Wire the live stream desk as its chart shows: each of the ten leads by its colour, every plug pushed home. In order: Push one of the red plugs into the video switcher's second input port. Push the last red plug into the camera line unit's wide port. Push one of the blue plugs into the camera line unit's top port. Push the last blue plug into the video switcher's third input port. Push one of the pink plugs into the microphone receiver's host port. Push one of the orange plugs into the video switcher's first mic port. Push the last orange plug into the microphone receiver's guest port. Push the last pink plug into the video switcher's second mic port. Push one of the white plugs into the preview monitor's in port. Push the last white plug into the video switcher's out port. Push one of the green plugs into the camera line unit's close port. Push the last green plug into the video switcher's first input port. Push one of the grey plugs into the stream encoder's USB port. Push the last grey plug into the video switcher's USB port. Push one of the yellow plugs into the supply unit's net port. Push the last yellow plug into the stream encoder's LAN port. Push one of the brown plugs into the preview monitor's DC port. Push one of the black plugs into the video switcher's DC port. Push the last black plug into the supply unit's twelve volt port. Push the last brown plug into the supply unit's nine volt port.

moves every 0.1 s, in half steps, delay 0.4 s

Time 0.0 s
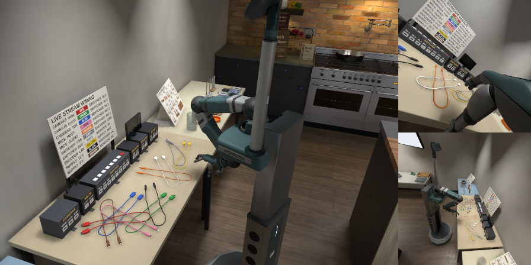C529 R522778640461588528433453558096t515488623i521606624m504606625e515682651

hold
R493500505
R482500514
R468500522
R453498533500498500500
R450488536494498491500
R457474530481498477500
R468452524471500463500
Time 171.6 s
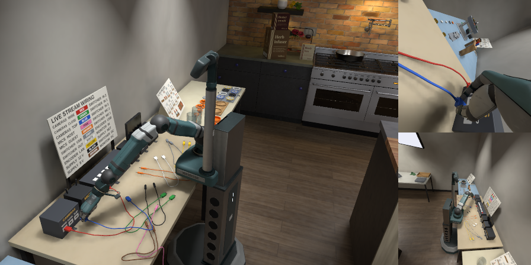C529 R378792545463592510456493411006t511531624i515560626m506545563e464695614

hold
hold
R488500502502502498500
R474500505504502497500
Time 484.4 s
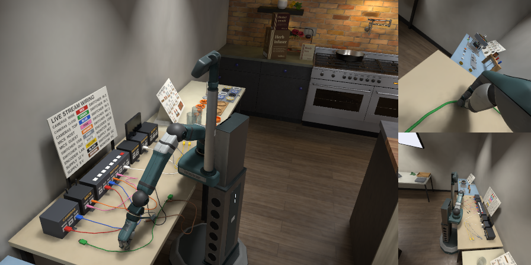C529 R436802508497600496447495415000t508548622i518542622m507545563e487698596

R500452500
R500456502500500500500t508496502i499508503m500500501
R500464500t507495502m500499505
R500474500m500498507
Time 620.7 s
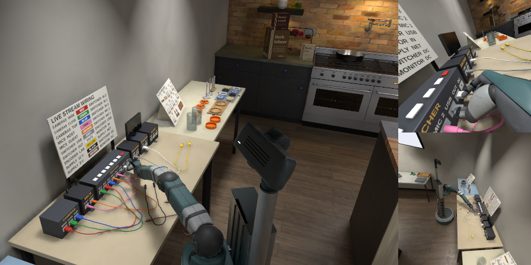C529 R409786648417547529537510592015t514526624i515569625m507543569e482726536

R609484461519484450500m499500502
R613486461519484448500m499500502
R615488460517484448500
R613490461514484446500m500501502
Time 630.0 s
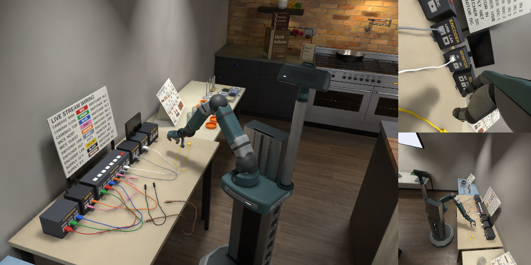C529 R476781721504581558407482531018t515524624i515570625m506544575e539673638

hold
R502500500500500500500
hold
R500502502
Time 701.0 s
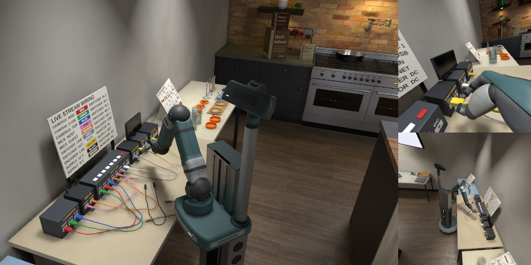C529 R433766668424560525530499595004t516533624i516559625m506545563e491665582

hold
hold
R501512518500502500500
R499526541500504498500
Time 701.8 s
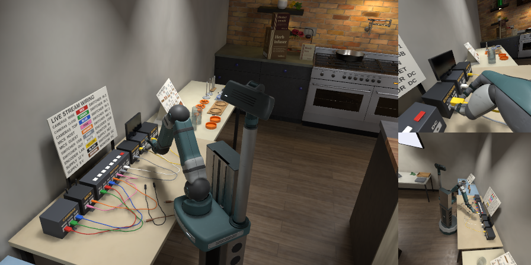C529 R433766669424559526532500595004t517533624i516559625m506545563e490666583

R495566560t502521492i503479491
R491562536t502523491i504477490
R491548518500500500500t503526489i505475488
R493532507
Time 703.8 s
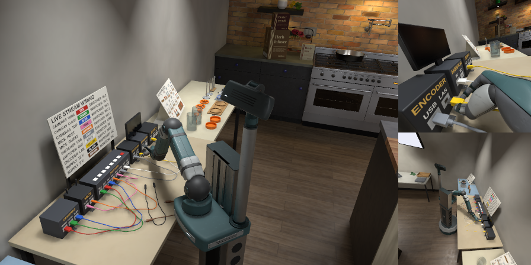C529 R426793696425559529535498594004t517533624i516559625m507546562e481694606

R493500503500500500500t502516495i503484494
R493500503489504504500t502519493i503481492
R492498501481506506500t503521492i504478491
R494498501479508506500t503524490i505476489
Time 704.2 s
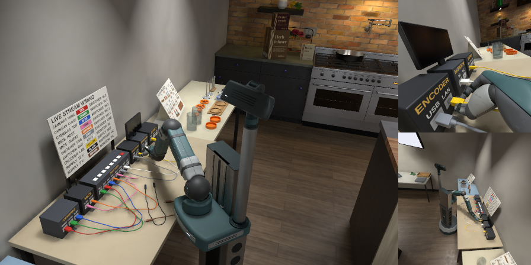C529 R425793697425559530533495594004t517533624i516559625m507546562e480696607

R494498501488504502500t504525489i505475488
R492500501504498499500
R490502502512494498500t504525490
R486502503514494497500
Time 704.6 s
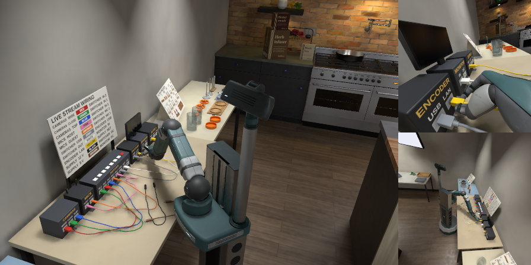C529 R424793697424559527535501594003t516534624i516558625m507546563e480695606

R482500503510494498500
R480500504
R478502504
R474504505500498500500
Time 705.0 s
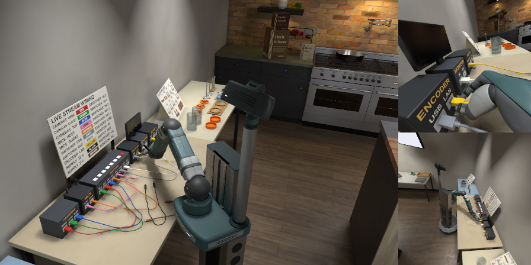C529 R423793697424559527535502594003t516534624i516558625m507546563e480696606

R480502502t503525490i505474488
R480502502500498500500
hold
hold
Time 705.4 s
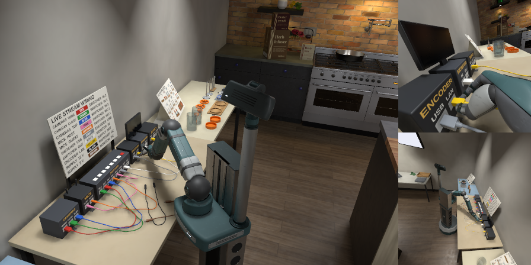C529 R422793698424559528533498594003t515534624i516558625m507546563e479697607

R492502501t504522492i505476490
R500502500500500500500t502510497i502489496
R500502500t500499500i500501500
R500500500500500500500t500497500i500502500
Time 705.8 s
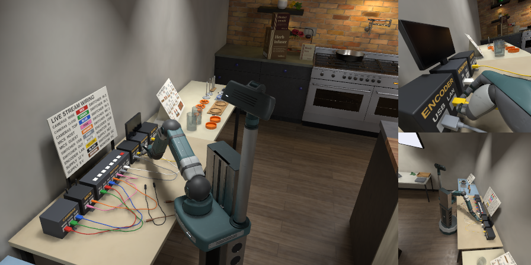C529 R422793698424559527533499594002t514535623i516559625m507546563e479697606

R498500500t500495500i500504500
R500500502t500494500i500505499m500500502
R506490499i500505500m500498507
R513474495500502500500t501497501m500499504
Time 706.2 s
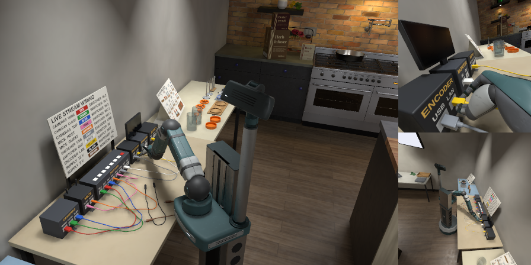C529 R422793698424559528533499594005t514534624i515561626m507546563e479696606

R519456492t501499501i500501501m500499507
R525442491500504500500m500501504
R534430487500504500500i500499500
R539424482500504500500m500500502
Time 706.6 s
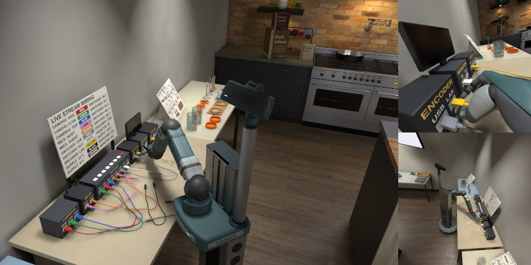C529 R423791698424559528534498594012t514528624i516566625m507544567e479696606

R537432483500504500500
R530450488500504500500m500500502
R517474495m500500502
hold
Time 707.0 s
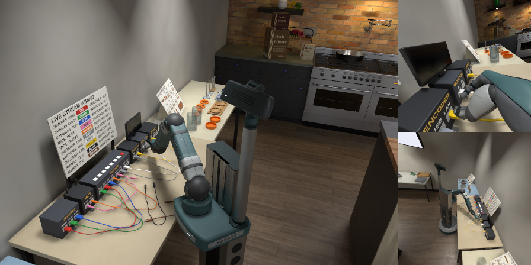C529 R429778696425559530536498593013t515527625i516567626m507545571e484685601

R500500500
hold
hold
Rt500496501i499506501
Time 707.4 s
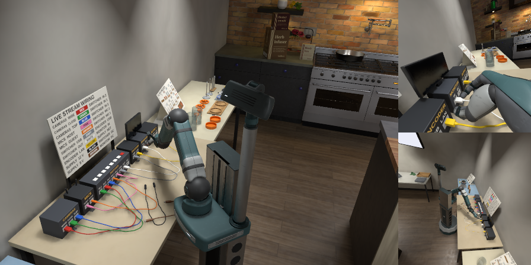C529 R435769693426559532538498592013t515527625i516566626m507544574e489676595

Rt500484502i499519502
Rt500473501i499531500
Rt501469499i500532497
Rt501474497i501522496
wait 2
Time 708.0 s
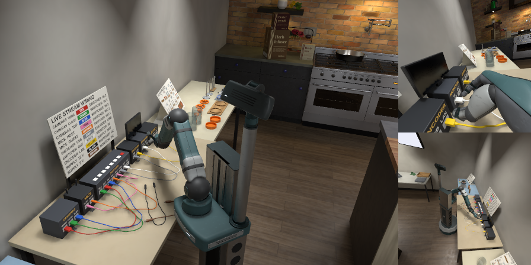C529 R435769693426559532538498592027t515519626i515578627m507544574e489676595

hold
hold
R490500478498496498500t500505501i500494501
R476500449495492497500t500515501i500483499
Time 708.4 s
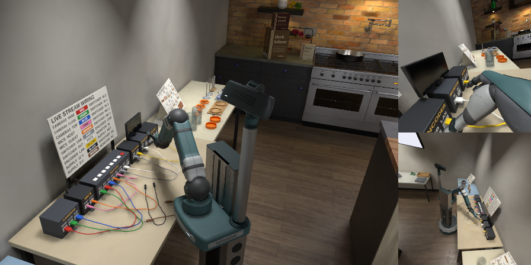C529 R435769694426559532538498592070t516490624i515605624m507544574e489676595

R460500418495486493500t500515499i500483497
R448500394494480491500t500512496i500486491
R444502384492478491500t499510490i500487484
R443502378492478491500t500512484i501489487
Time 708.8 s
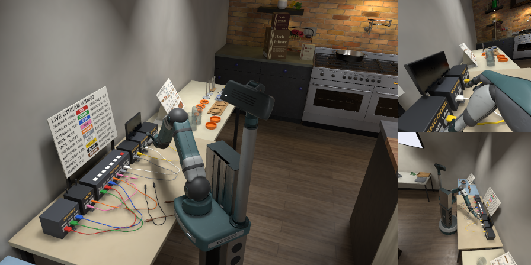C529 R433769690426560530537499593067t516491624i515602625m507544574e488676594

R444502374492476489500t500511486i501490492
R449502371492474489500t501511491i501491498
R453502370492474489500t501510496i501494499
R457502370494474489500t500505499i500499499
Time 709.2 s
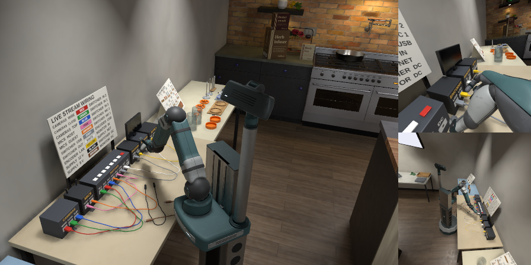C529 R423770668426565517524501597038t516509618i516579613m507544574e486669585

R459502369494472489500t500503499i500497499m500499499
R461502367494472489500t500499500i500498500m500499500
R467502366494472489500t500501500
R474502362494470489500t500501500i500498500
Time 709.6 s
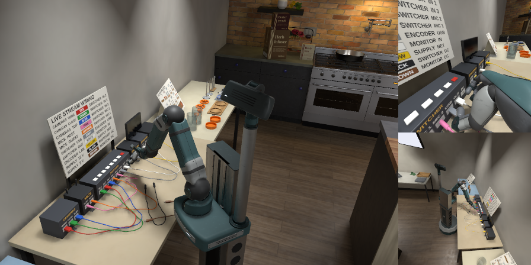C529 R414770641430571501506505600020t517522607i517570608m507544574e485663574

R476502360496468489500t501508498i501493497m500500498
R478502362496468489500t500502499i500498499m499500500
R482502361496466489500t501501501i500502501
R488502360496466489500t500498501
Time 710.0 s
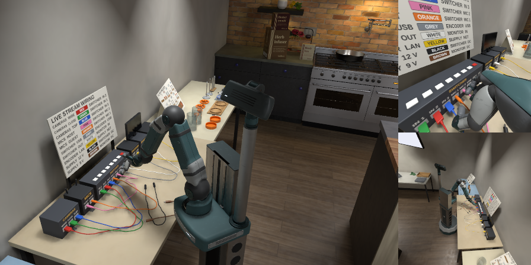C529 R408771613438577484486509599017t516523606i517568607m507543574e486658563

R494502359496464489500
R496502358497464486500
R500502358498462488500
R504502357500462488500
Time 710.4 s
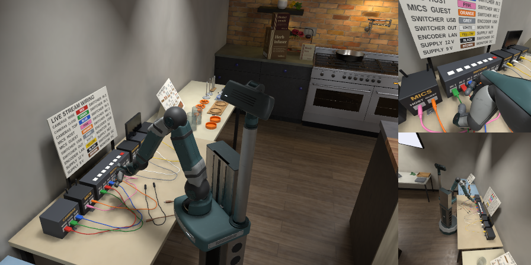C529 R405772584450581470464513593013t517526606i518566607m506543574e489655553

R508502358500460488500
R514502357500460488500
R518502356500460488500
R520502356502458487500
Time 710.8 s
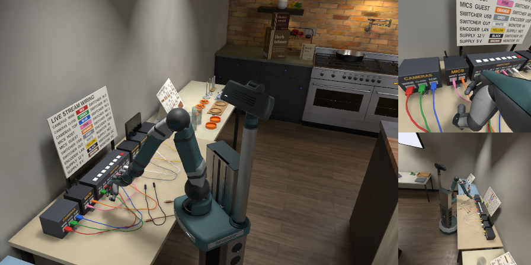C529 R406772555467584458443517580015t517526606i517568608m506543574e492653545

R526502355502458489500
R530502356502458489500
R537502359504458489500
R538502365504460489500
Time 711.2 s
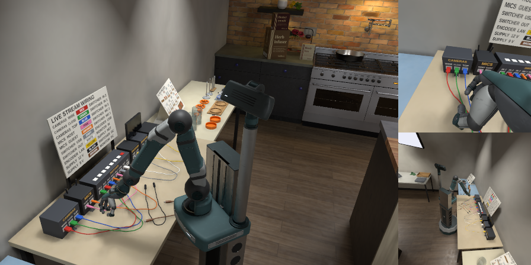C529 R410773527488587452424523561015t517526606i517568608m506543574e494652539

R534502386502468491500
R525500416501478494500
R516498452500488498500
R508500478
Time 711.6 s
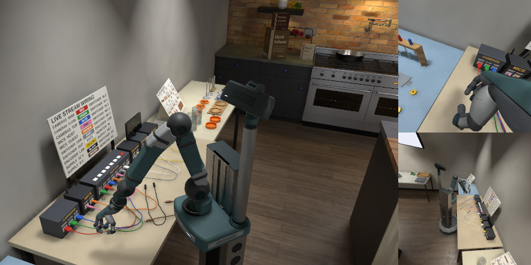C529 R417774499510589455411528536015t517526606i517568608m506543574e494653533

R504500491500498500500
hold
hold
hold
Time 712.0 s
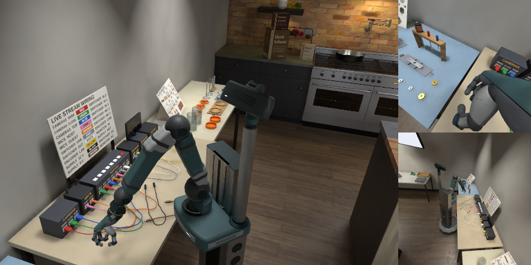C529 R421774486518589458408530524015t517526606i517568608m506543574e493653529

hold
B500500498
B500500492
B501500482
B501500472
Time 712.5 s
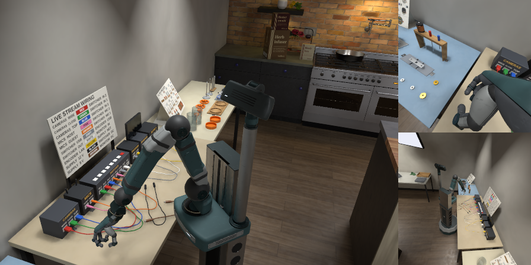C529 R422774485519589458407530523015t517526606i517568608m506543574e493653529

R498500500 B500500464
R500500502 B499500456
B500500447
B500500440
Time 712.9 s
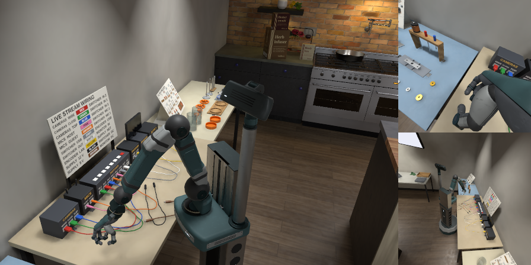C529 R420774489517589458408530526015t517526606i517568608m506543574e492653530

R498500500 B499500435
R500500502500502500500 B499500429
B499500424
B499500421
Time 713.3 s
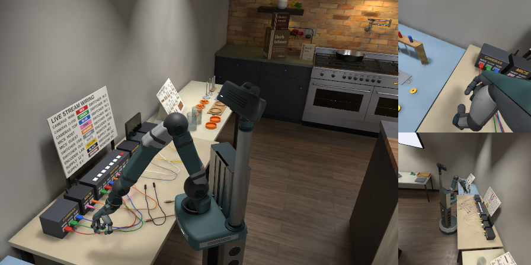C529 R412774505511589456413530539015t517526606i517568608m506543574e490653534

B499500419
B499500418
B499500419
B499500420
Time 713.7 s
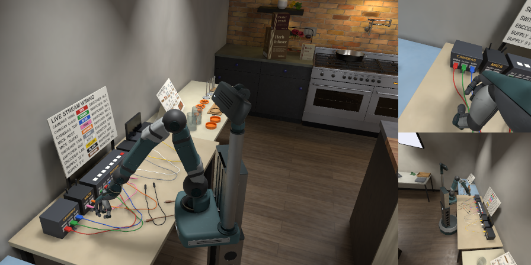C529 R406774531501589454424530557015t517526606i517568608m506543574e488653542

B499500423
B499499425
B499499429
B499499436
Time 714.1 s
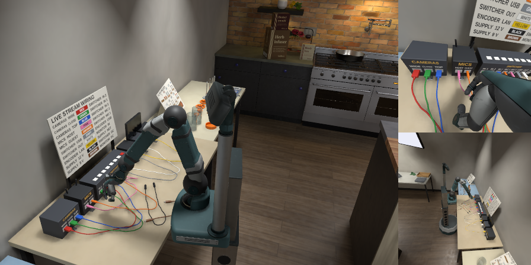C529 R406774561490589455440530574015t517526606i517568608m506543574e488653552

B499499443
B499499449
R500500500 B499499456
B499499465
